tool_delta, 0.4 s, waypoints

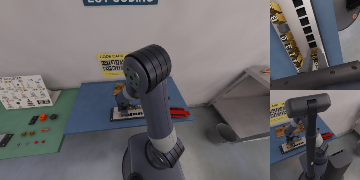R -72 663 305, 2 100 0, 10 0 -100, 15. Base. Head -6 50. Camera 713, 0 77 64, 100 0 0

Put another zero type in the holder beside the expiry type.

R500501505500500500485 B500500500
